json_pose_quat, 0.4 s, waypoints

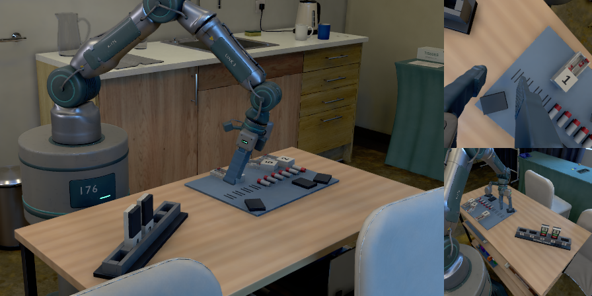R 456 323 82, -23 -21 -95, -64 77 -2, 57. Base. Camera 1773 -577 697, -80 51 -32, 53 84 2
{"arm": {"position": [0.456, 0.323, 0.082], "rotation": [0.146, 0.332, -0.930, 0.061], "gripper": 0.057}, "base": [0.000, 0.000, 0.000]}

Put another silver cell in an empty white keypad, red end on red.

{"arm": {"position": [0.416, 0.406, 0.076], "rotation": [0.092, 0.651, -0.754, -0.021]}}
